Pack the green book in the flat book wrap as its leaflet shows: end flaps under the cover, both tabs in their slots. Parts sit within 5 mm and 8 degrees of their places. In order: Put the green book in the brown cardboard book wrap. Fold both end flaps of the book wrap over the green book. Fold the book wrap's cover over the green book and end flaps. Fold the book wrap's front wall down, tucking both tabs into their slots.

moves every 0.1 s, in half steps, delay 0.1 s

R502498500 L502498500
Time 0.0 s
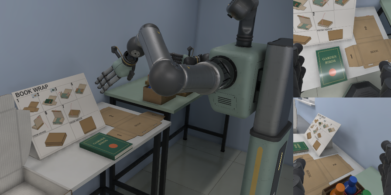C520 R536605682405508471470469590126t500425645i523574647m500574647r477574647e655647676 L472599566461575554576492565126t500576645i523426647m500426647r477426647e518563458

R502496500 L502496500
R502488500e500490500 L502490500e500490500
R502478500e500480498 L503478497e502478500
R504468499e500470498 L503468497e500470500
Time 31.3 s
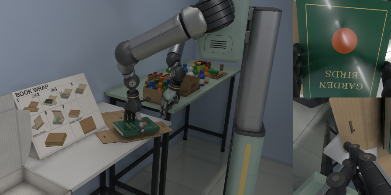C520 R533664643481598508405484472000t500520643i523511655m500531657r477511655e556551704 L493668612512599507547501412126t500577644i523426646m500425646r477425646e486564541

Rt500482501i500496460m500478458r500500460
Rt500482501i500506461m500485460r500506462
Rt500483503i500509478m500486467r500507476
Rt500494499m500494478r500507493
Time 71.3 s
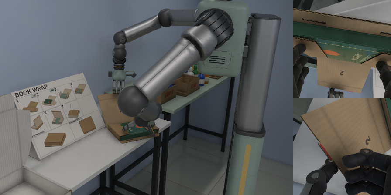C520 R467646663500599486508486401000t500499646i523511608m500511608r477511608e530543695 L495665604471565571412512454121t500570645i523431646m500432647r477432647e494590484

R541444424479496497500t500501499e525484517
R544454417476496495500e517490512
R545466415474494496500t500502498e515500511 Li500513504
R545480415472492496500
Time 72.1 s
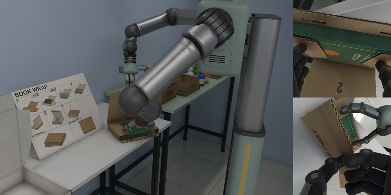C520 R486632628507589455514454412000t500501644i523511608m500511608r477511608e538543700 L495665604472565571412512454120t500570645i523433647m500432647r477432647e494590484

R487580489504488501500t500499501 Lt500493501
R473584517513488503500t500499502 Li500512502
R462580532517488504500e456520461 Lt500494501i500511502
R460576539520488505500t500498502e453516458
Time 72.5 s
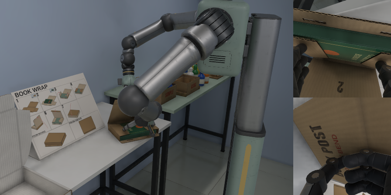C520 R484647624510589456522455413000t500503643i523511608m500511608r477511608e531551694 L495665604472565571412512454120t500569645i523433647m500432647r477432647e494590484

R456570538518488506500t500497502e454514456
R457564535516486506500
R458558531512486505500
R467550518509488504500i500501500
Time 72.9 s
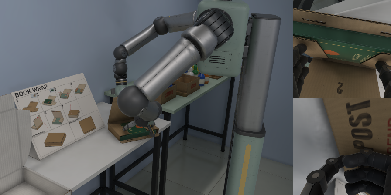C520 R475662631511594469532467411000t500500645i523511608m500511608r477511608e522554685 L495665604472565571412512454120t500569645i523433647m500432647r477432647e494590484

R489536497507492502500t500500499
R506522482507494502500 Lt500495502i500511503
R515506476509496504500
R517496475510498506500
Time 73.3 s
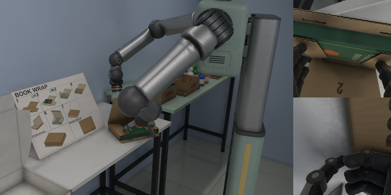C520 R471671632512596474539471413000t500500645i523512608m500511608r477511608e517558678 L495665604472565571412512454120t500569645i523433647m500432647r477432647e494590484

R513494478512500507500
R510496483512500505500 Li500510503
Ri500500501
R501498496502500501500i500501501
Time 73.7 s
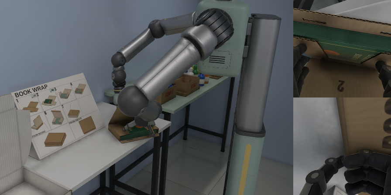C520 R474670628508598481541479411000t500500645i523510607m500511608r477511608e517557678 L495665604472565571412512454120t500569645i523433647m500432647r477432647e494590484

Ri500501502 Lt500496501
Ri500502502 Li500510502
Rm500500501 L503516497497500505500
L505512495493498514500
L508510490491492521500i500509502
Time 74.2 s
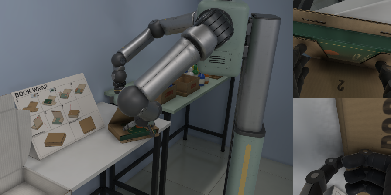C520 R474670627508598482541480411000t500500645i523510607m500511608r477511608e516557678 L495665604471564571412512454119t500568645i523433647m500432647r477432647e495590484

Ri500503502 L512512483492480518500t500499500
L513516478495470514500
Ri500503503 L513518476496468509500t500501500
L513520476497468505500t500502500
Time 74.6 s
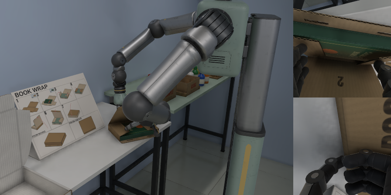C520 R474670627508598482541480411000t500500645i523510608m500511608r477511608e516557678 L497664602460563566417505445117t500566646i523433646m500432647r477432647e499596486

R502500500 L511524477500468500500i500508503e536540530
L509528479502472493500t500502499
L503532485507484486500i500507503
L498534490508494484500
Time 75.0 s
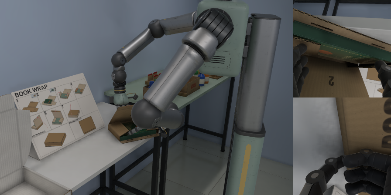C520 R474670627508598482541480411000t500500645i523511608m500511609r477511608e516557678 L499665598448562558432511427119t500568646i523433647m500432647r477432647e506603488

L496532493506498484500
L495524497507504486500t500501500
R503500497505502503500 L495512497507510486500
R503500497509502504500 L494508493510518481500
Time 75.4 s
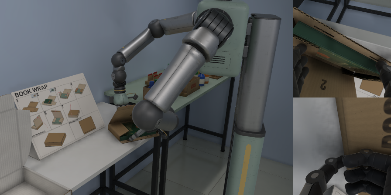C520 R474670627508598482541480411000t500500645i523511609m500511609r477511608e516557678 L499669597456563563439530427120t500570644i523434648m500432647r477432647e506600482

R503502497514502505500i500503502 L495510489510526483500i500504500
R503504495516502508500 L500512484509534487500t500498501i500502500e468454471
R504504493519500510500 L506516482508538492500i500500499e470456476
R503504495519500510500i500503502 L508518482507538496500i500496499e477462483
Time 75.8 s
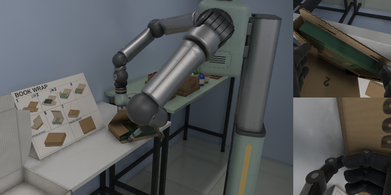C520 R474670627504599490541489409000t500500645i523510608m500511609r477511608e515557676 L499667595472564572431538439121t500570645i523439649m500432647r477432647e501592475

R503506495519502510500 L508520482504538501500i500494498
R503506495518502508500m500501500 L508522484501536504500i500494499
R503508495518500508500i500503503 L509522486501532504500i500496499
R503508495514500507500 L509518487501526504500t500502500
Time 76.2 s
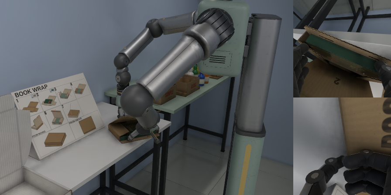C520 R474670627498600502541503409000t500500645i523510607m500511608r477511608e513556673 L501668591487563576416534458119t500568645i523435647m500432647r477432647e497585472

L511508487497514505500
R501506498507502502500i500503504 L523498484495504505500t500497500i500501500m500503500r500502500
R502506500512502505500 L542492477493494504500t500495500i500504500m500505500r500504500
R502506500514502507500 L549478474492486502500t500492500i500507500m500507500r500507500
